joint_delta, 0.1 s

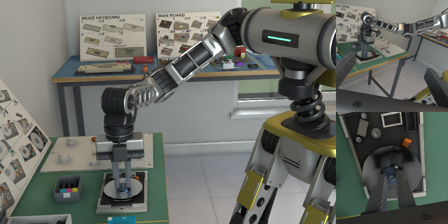R joints 55 14 -53 73 -131 102 159, 517 -98 843, 1 0 -100, -90 44 -1, 15. L joints -27 39 54 121 -41 92 -62, 255 302 1074, 26 -96 -10, -96 -26 -3, 110. Torso joints 407. Base. Camera 845 663 1327, -49 -80 -35, -85 53 -3

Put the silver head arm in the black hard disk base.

R515508473500523490282500 L500499499499499501499500 T501 B500500500
